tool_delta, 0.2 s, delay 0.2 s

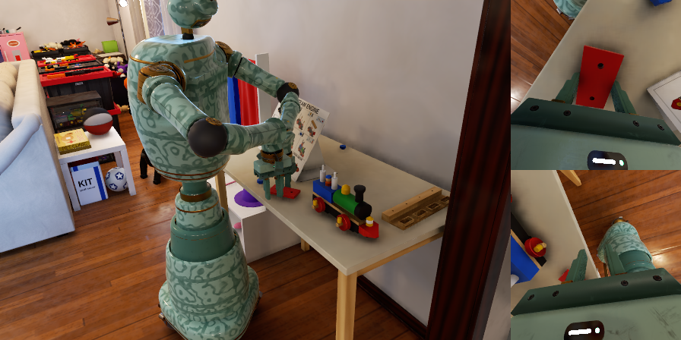R 22 599 1088, 0 100 0, -91 0 -41, 34. L 63 688 1275, 0 100 0, 52 0 85, 57. Base. Camera 711, -3 43 90, 100 6 0

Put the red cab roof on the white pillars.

R468538500500500500500 L460481414500500522490 B500500500
